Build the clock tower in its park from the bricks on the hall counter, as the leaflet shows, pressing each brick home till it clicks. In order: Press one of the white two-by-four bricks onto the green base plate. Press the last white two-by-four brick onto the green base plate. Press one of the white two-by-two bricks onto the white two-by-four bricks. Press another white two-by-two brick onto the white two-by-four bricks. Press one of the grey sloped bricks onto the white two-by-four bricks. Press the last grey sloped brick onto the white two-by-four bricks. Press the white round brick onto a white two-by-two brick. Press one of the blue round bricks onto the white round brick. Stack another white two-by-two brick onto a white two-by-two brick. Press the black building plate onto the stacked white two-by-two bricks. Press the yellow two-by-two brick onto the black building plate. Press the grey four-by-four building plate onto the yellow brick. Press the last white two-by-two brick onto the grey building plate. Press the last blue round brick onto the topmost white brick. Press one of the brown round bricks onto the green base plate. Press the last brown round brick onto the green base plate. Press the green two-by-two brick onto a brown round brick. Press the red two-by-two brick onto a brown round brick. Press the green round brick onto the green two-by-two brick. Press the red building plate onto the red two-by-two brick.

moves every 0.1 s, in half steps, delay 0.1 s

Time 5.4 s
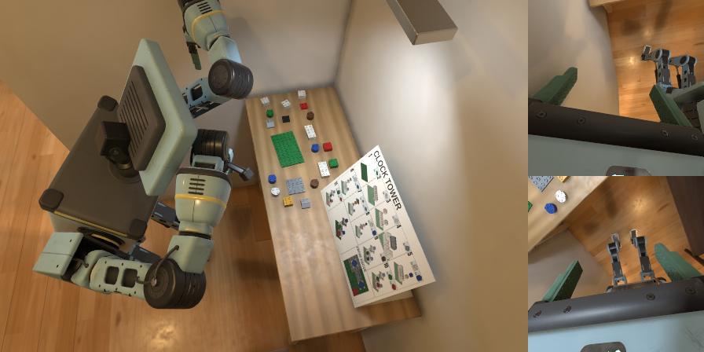C560 R465709361500600501477501403110e446673288 L442701490500600499476499403110e472663421

hold
R505506485
R511514459
R518522434
R524530415
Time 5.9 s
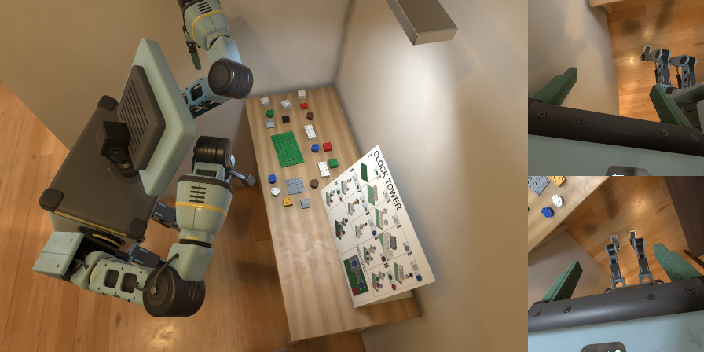C560 R467712353500600501477501403110e445676281 L442701490500600499476499403110e472663422

R526534406e477528424
R527534405e461510424
R527532405e461512430
R527532405e465526435
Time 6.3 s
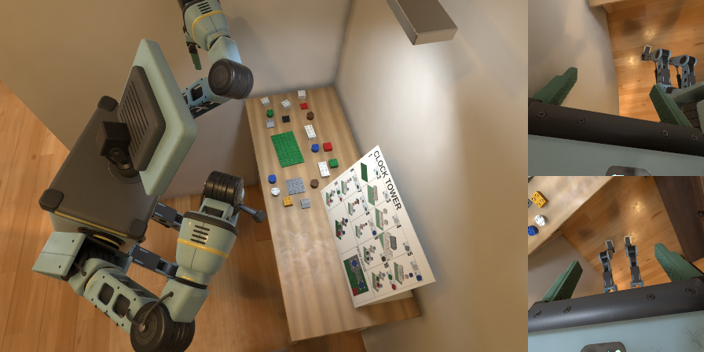C560 R473720332500600501477501403110e438681264 L442701490500600499476499403110e472663422

R527534405e467534440
R529534404500500500500e464534443
R529532404
R527530405
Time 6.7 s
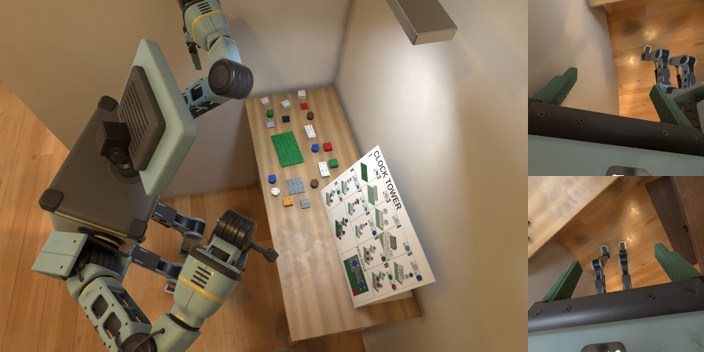C560 R479727310500600501477501403110e431688252 L442701490500600499476499403110e472663422

R524528416
R519524432
R513516455
R505506483
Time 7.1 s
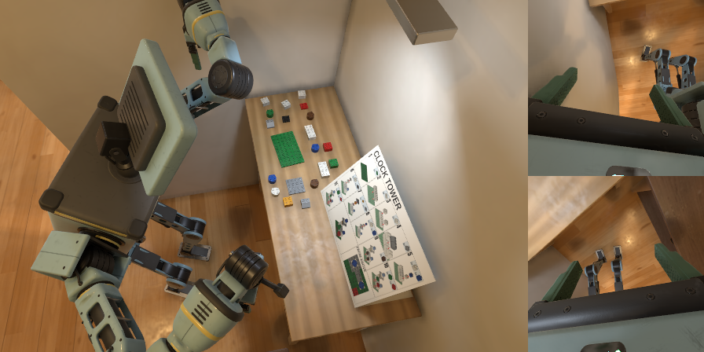C560 R483732296500600501477501403110e426693246 L442701490500600499476499403110e472663422

hold
hold
L499498497
L488486488
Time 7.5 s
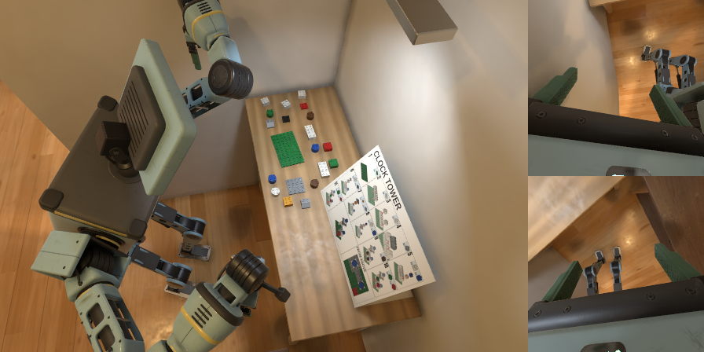C560 R483733295500600500477500403110e426694245 L442701490500600499476499403110e472663421

L471476476
L450478459
L434488441
L429500434e470480454
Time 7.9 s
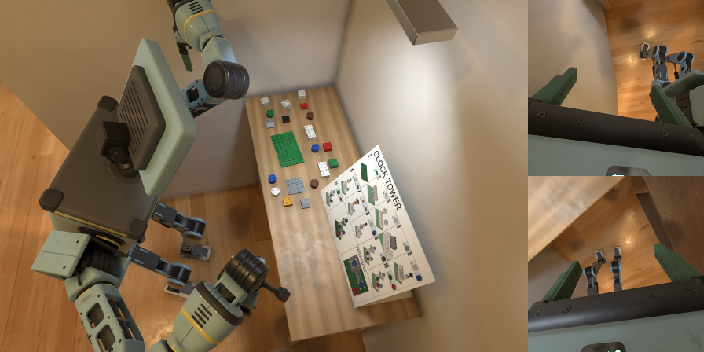C560 R483733295500600500477500403110e426694245 L434697483501600499476500403110e469661418

L430508436e482490466
L445518452e504508491
L464526469e510512498
L483520484
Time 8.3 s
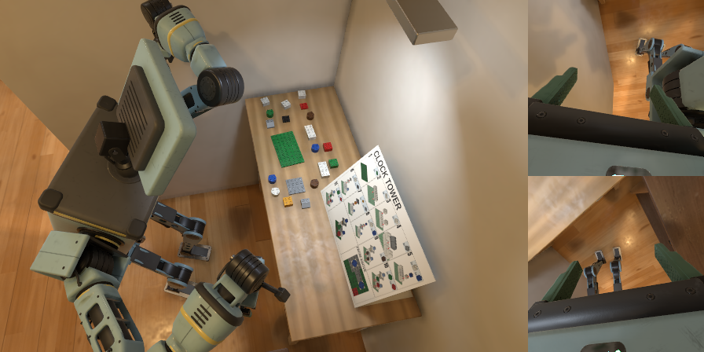C560 R483733295500600500477500403110e426694245 L420700470501600500476500403110e467660411

hold
hold
hold
hold
B503497504
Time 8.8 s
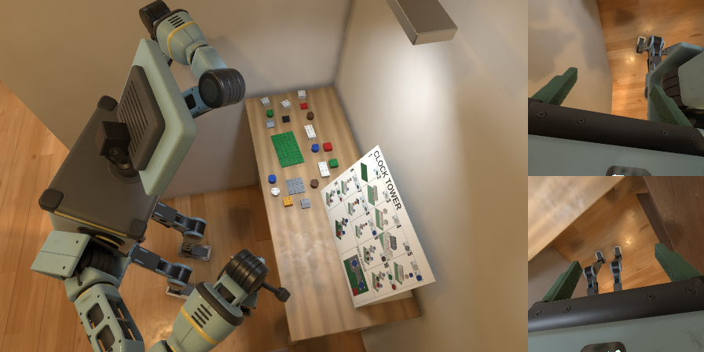C560 R483733295500600500477501403110e426694245 L420701470500600500476500403110e467660411

B509491511
B515484519
B521479527
B525474533
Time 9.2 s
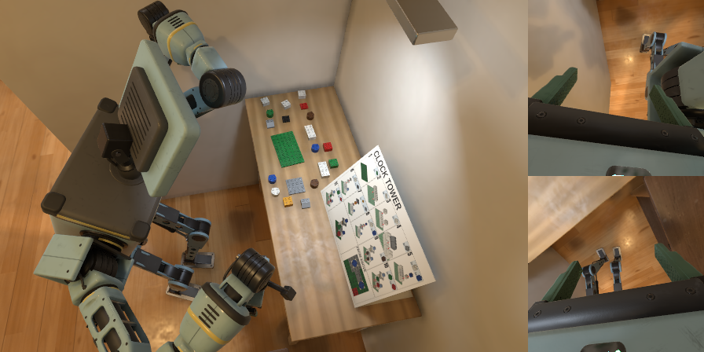C560 R490732294501600500481500402110e437694241 L419701466500600499480499402110e469660409

B529471537
L500500500 B532469540
B533467542
B533467543
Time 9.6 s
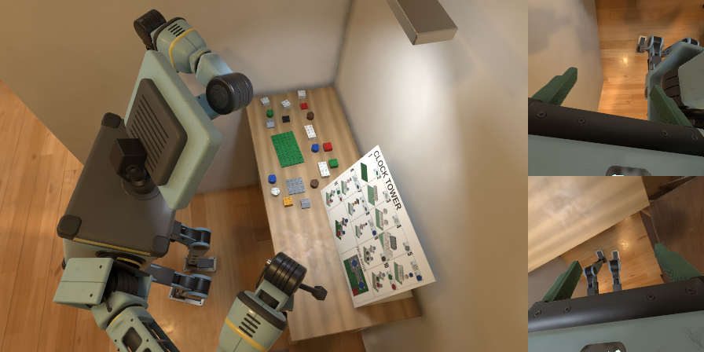C560 R509732292500600500493500400110e463694234 L418701455501600499492499400110e475660404

B532469541
B530471538
B526474534
B522478528
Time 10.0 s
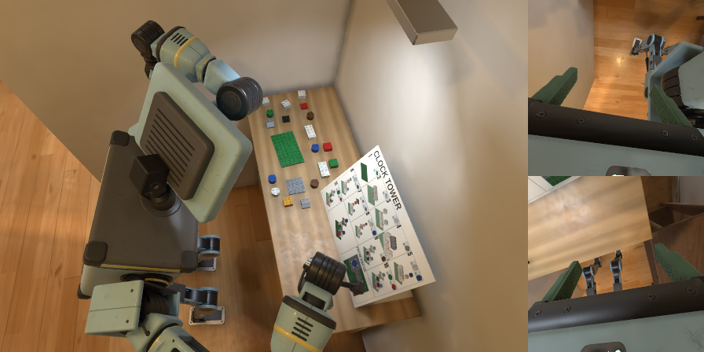C560 R529733293500600501505500400110e490694230 L419701443501600500504500400110e481660400

B516484521
B510489514
B504496506
hold
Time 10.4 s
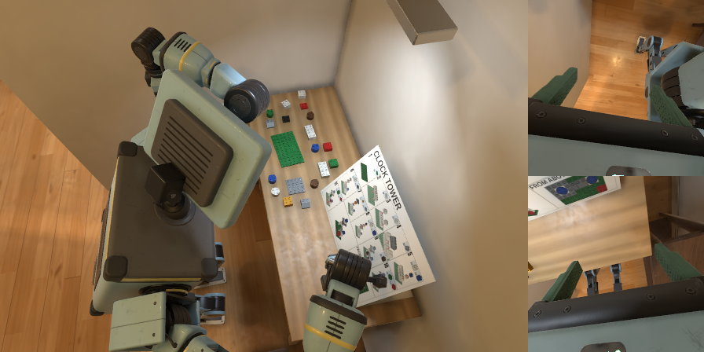C560 R538733294500600501511501401110e499694229 L420701438500600500510500400110e483660399

hold
hold
hold
hold
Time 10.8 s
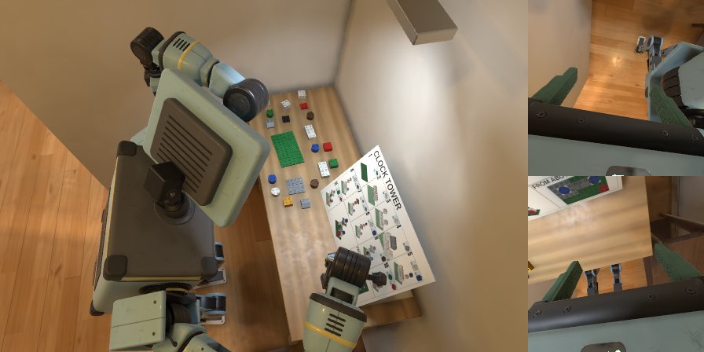C560 R538733295500600501511500401110e500694229 L419701439501600500510500401110e483660399

hold
L497500500
L493500499499500501500
L491498497496500504500e503506517
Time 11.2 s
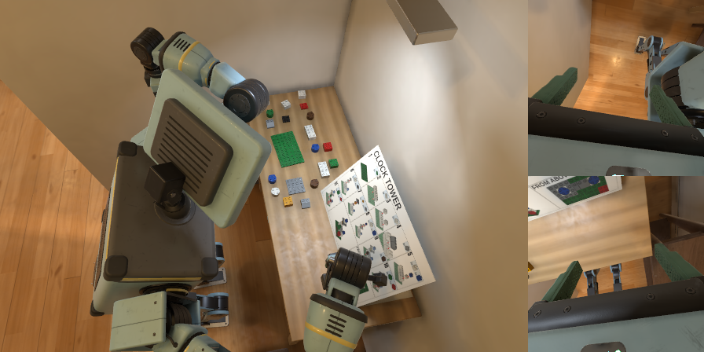C560 R538733295500600501511500401110e500694229 L419701438500600499510499401110e483660399

L489496498497498506500e506510522
L484498496496498507500e505508524
L480496495493500507500e505508530
L479494494493500507500e505510532
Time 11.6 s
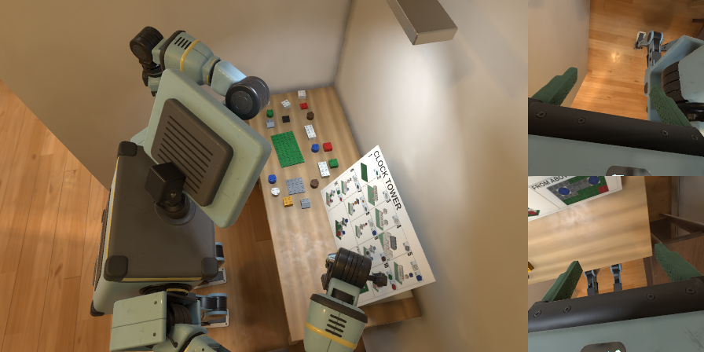C560 R538732295500600501511501401110e500693229 L416701438496600496511497401110e484662405

L477494492493498510500e504514537
L474492489492498512500e504516539
L473490488490498510500e503516544
L473488485489496512500e503520549
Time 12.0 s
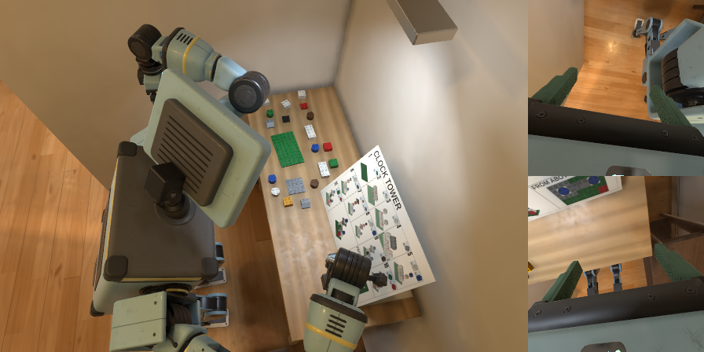C560 R538733295500600501511501401110e500694229 L410699436489599491512492401110e485665414

L473486482488496513500e502522551
L472482480485496513500e499524557
L472480477483494515500e495528561
L472476474483494515500e493532562
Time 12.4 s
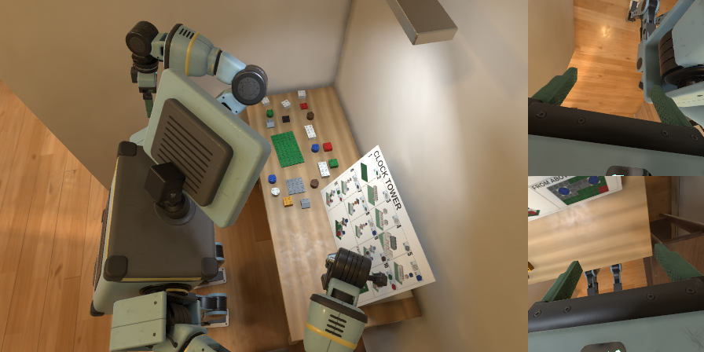C560 R538733295500600501511501401110e500693229 L404695432480596480517483403110e485670426

L475472471482494513500e489532564
L481470468479492513500e485534566
L486466465479492513500e482538566
L490462464479490513500e475542570
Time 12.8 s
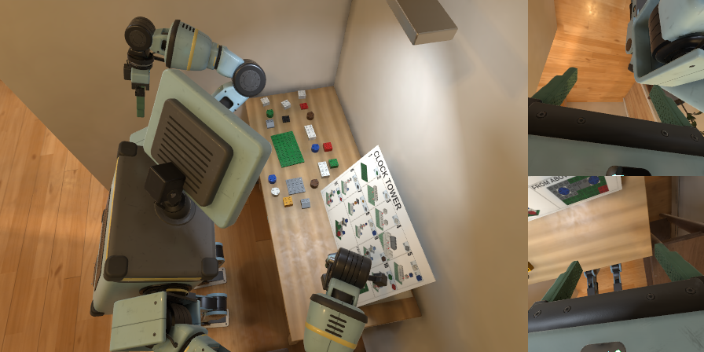C560 R538732295500600501511501401110e500693229 L399689425471589466524472407110e482678440

L496458461476488513500e471542569
L503456459475486512500e465544569
L512456461476484511500e458544568
L521454463475482509500e453544565
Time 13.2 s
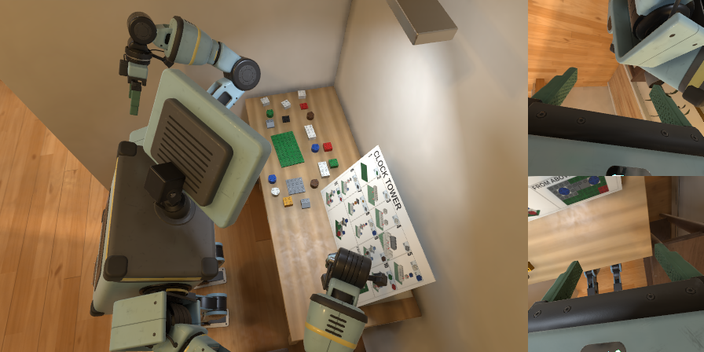C560 R538733295500600501511501401110e500694229 L399680416467579449536460416110e474687455

L531452464476480508500e447542563
L541454468476478508500e441544560
L550456473476476505500e435540554
L560458477477474504500e425538553
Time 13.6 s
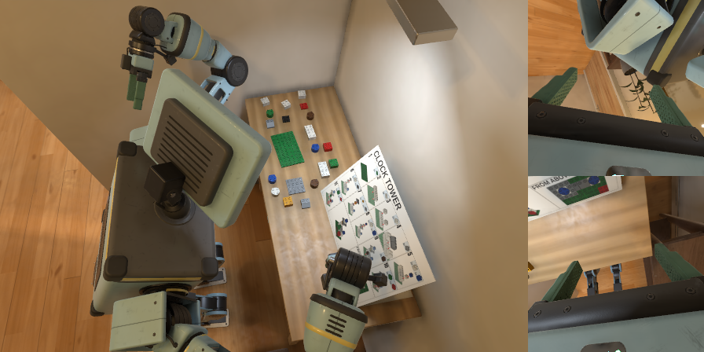C560 R538733295500600501511501401110e500694229 L406670409472566431551449431110e461696468

L567462484479470502500e419532548
L573468492483468501500e415532544
L581476502486468500500e413528537
L585482511489466500500e410526531
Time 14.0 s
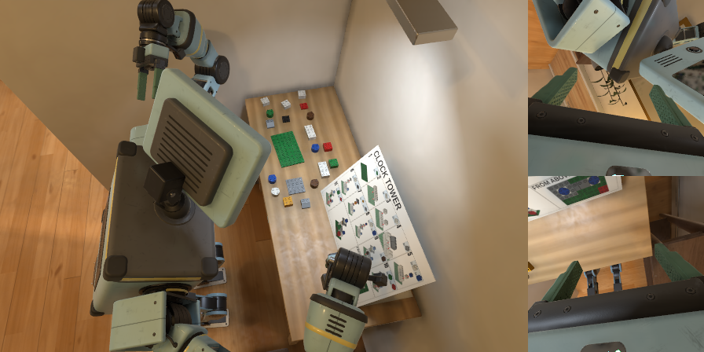C560 R538733295500600501511501401110e500694229 L422662406488555418565441451110e443703477

L586492523492466500500e406518524
L583502534494468500500e403516519
L578512543497470503500e401510512
L564524546503476508500e405500504
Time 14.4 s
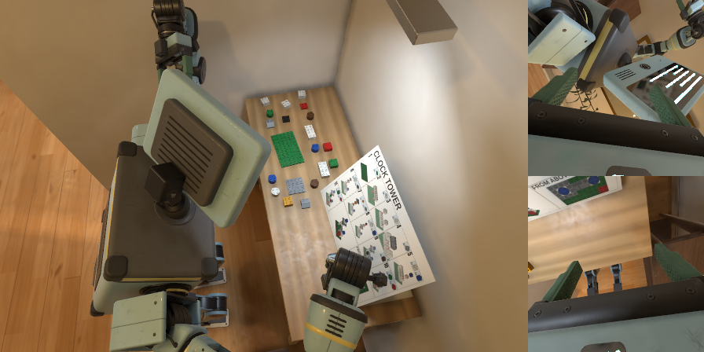C560 R538732295500600501511501401110e500693229 L440661412508550414575440472110e422706481

L548530542506486511500e416492498
L529530533505496513500e432484494
L513526524505502515500e447482492
L505522515503506517500e459476491
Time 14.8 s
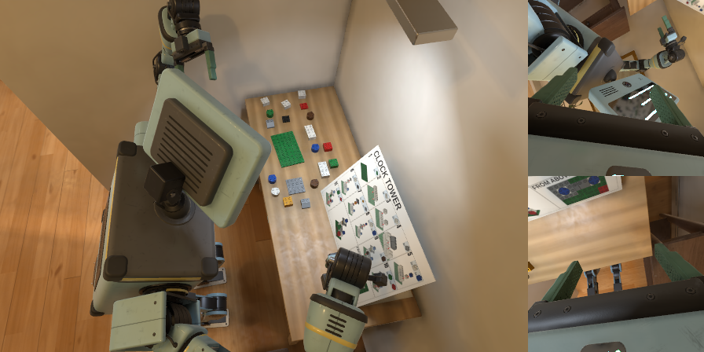C560 R538733295500600501511501401110e500694229 L449667420510554416582448476110e407703481

L503518511502508516500e470472491
L502514507502510516500e471468490
L502512504501512517500e476462488
L501508501499512516500e484460488
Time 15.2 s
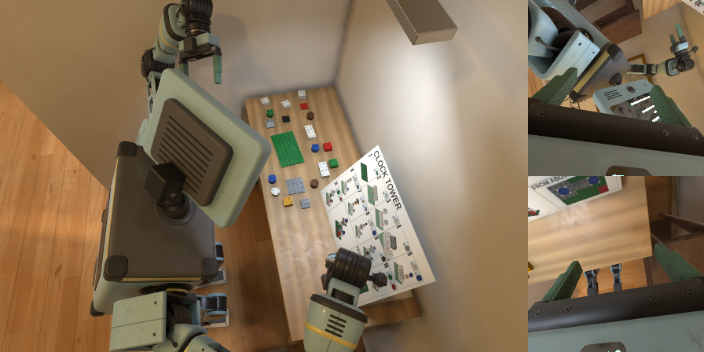C560 R538733295500600500511500401110e500694229 L450670423497555417586459470110e400696478

L503506500499512516500e490458488
L504504498499512516500e493458488
L507504496498512514500e498458487
L508502494496512513500e504458487
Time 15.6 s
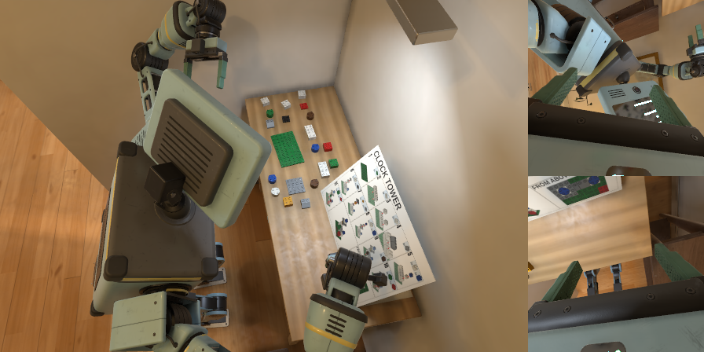C560 R538732295500600501511500401110e500693229 L451671423482553417587469462110e399687475

L510500495496512513500e508458486
L511500494496512513500e511460486
L511500491496512513500e515462487
L512500493498510511500e518462487
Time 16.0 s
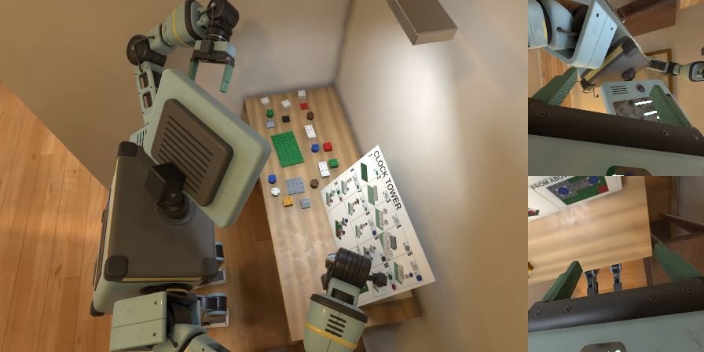C560 R538733295500600500511500401110e500694229 L453672421469548418586477454110e401678472

L514500491496510510500e518464487
L514500491495510511500e522468488
L515502490495510511500e522472488
L515502490495508509500e522474488
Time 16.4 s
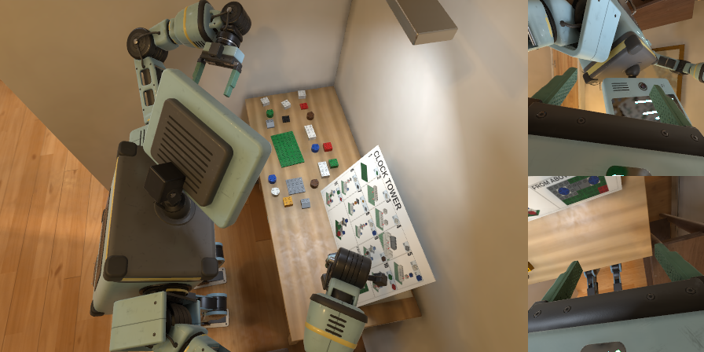C560 R538733295500600500511500401110e500694229 L456671419459542419583482448110e406671470

L514500491495508509500e522476488
L514500491495508509500e524478489
L514502491496506507500e522482491
L512502493496506507500e521484492
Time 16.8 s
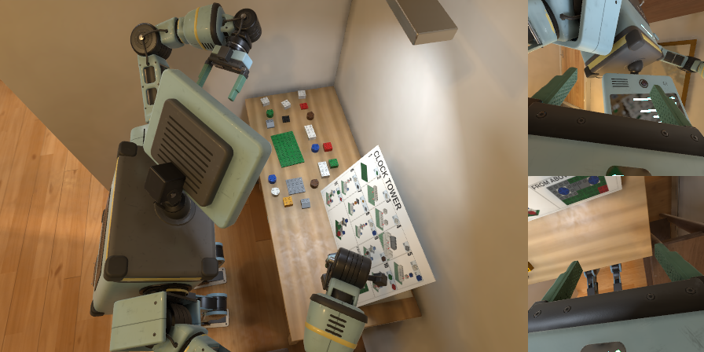C560 R538732295500600500511500401110e500693229 L459672417451536421581486443110e411666467

L511502494495506506500e521486492
L511502494496504504500e518488492
L508502494496504504500e515490492
L507502496496504504500
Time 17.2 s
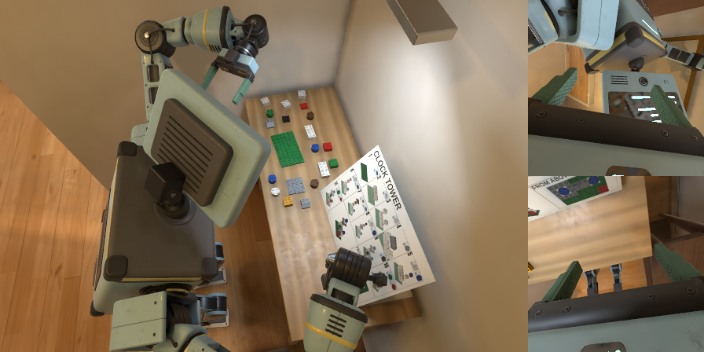C560 R538733295500600500511500401110e500694229 L462672416446531422579487441110e415663465

L507500496
L506500497499502501500
L503502497
hold
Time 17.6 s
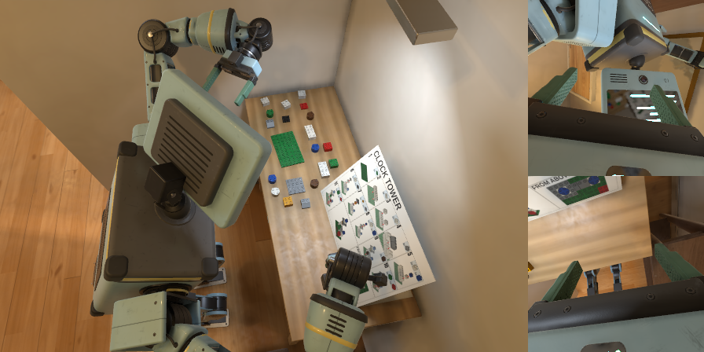C560 R538733295500600501511500401110e500694229 L463672415444529422578487439110e417662465

L500500500
hold
hold
L480510506508498497468e479518513
L458524513517498491500e457542528
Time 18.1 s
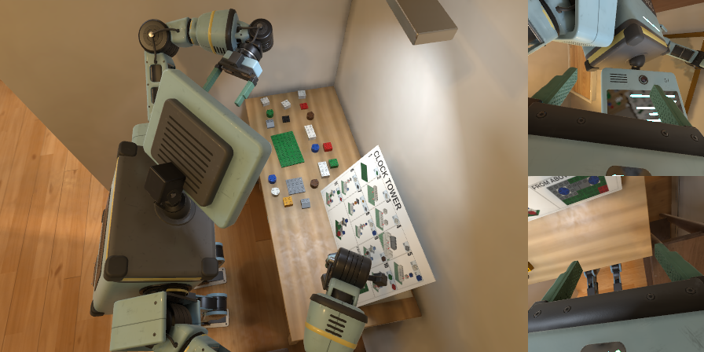C560 R538733295500600501511501401110e500693229 L462673415445531423578488439108e415664466

L443540520522496482500
L437552523526496478500e430556522
L439560525525496477500e418534503
L444564524523496475500e409508480
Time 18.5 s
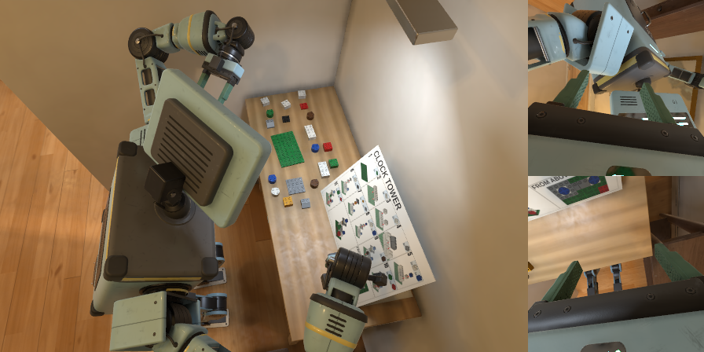C560 R538733295500600501511501401110e500694229 L450683419452550428579488439078e405673471

L451570526522494471500e409516477
L457578525520496470500e413538484
L470584524515498467500e423548485
L482588522510498466500e429548482
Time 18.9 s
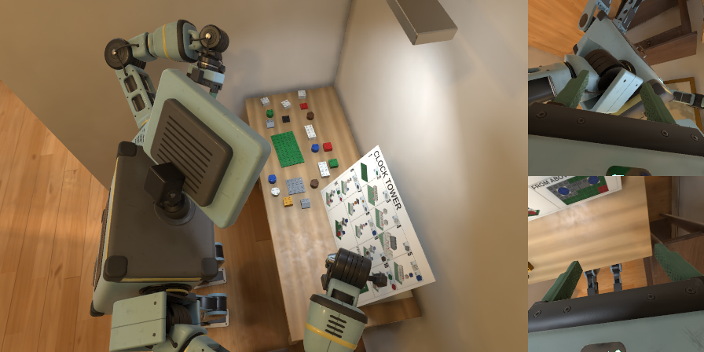C560 R538733295500600501511501401110e500694229 L439701425471570435577477440078e381682466

L496588519506500464500e441548483
L508590515503502465500e451544485
L517590511502504466500
L524586506500508467500
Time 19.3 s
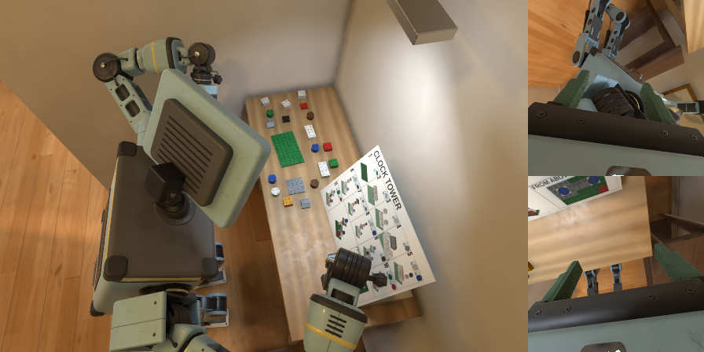C560 R538733295500600501511501401110e500693229 L440721428490577437568459439078e370692463

L531586502500512470500
L537582496501514473500
L541578486501520479500
L545572479501526484500
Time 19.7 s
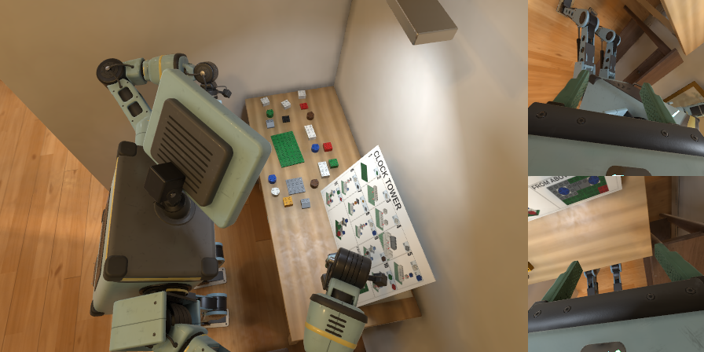C560 R538732295500600501511501401110e500693229 L448740427498577437551446433078e372698467

L551562469504530493500
L557550463506532500500
L564538461506530505500
L570530464507526510500
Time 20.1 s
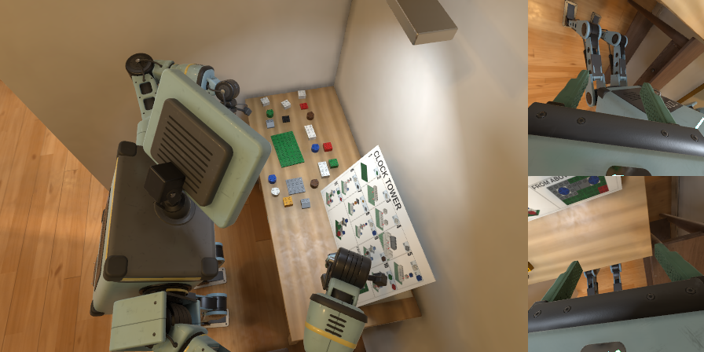C560 R538733295500600500511500401110e500693229 L461752420484579441532448421078e397705479

L578524469509520508500
L581520475507514504500
L584516480507510501500
L587516486508506500500
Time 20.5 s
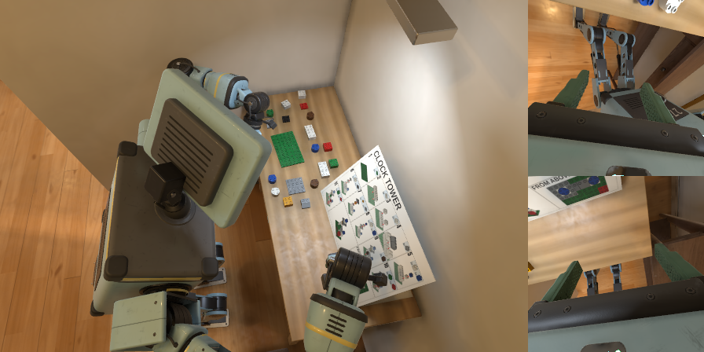C560 R538733295500600500511500401110e500693229 L478756414473581448524454415078e427716481

L589516490510504498500
L589516493510502498500e587520477
L590516494510498495500
L590516497511498491500e574506471
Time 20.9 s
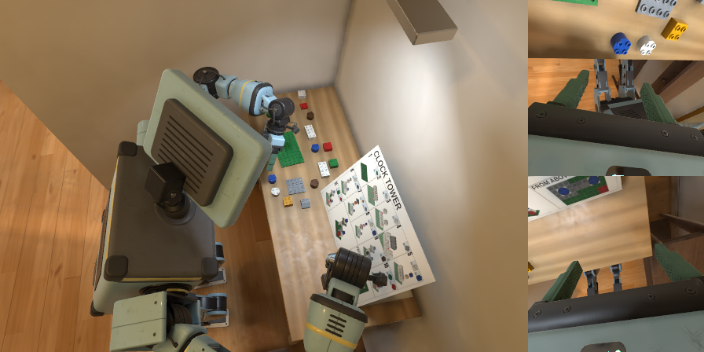C560 R538733295500600500511500401110e500694229 L499760412473585454522459411078e447722476

L591516500511498491500e566502471
L592516501514496491500e568502465
L593516503515496490500e565502463
L595516504518496487500e561498461
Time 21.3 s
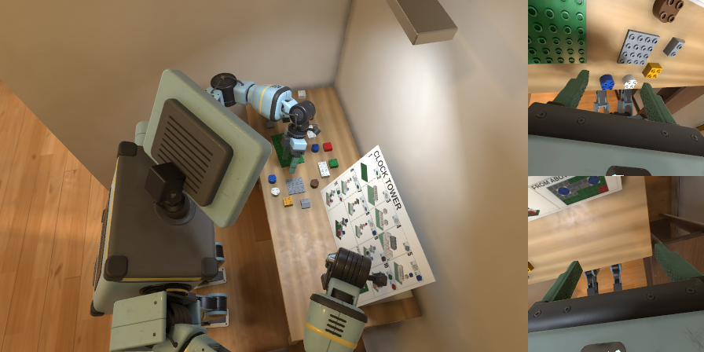C560 R538733295500600500511500401110e500694229 L519764412479590463522467408078e462722468

L594516506521498484500
L592514507524500484500
L587512510528500482500
L580512512531502482500
